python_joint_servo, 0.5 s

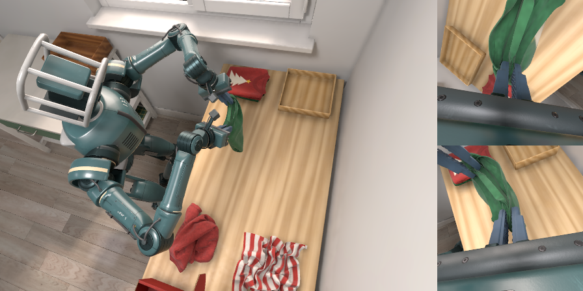R joints 93 42 -69 109 -94 66 8, 506 -47 258, 46 57 -68, 85 -52 13, 8. L joints 103 25 -74 95 -99 100 -20, 512 70 259, 41 -3 -91, -91 -3 -41, 7. Torso joints 276. Base. Camera 591 -487 1045, -13 43 -89, 99 1 -14
right.servo_j([1.623, 0.725, -1.209, 1.898, -1.649, 1.147, 0.143])
right.gripper.move(0.008)
left.servo_j([1.800, 0.432, -1.294, 1.651, -1.720, 1.745, -0.357])
left.gripper.move(0.007)
torso.move(0.276)
base.move(0.000, 0.000, 0.000)

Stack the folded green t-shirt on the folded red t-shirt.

right.servo_j([1.626, 0.724, -1.208, 1.900, -1.650, 1.150, 0.147])
right.gripper.move(0.006)
left.servo_j([1.802, 0.434, -1.297, 1.660, -1.727, 1.747, -0.345])
left.gripper.move(0.005)
base.move(0.044, -0.050, 0.237)
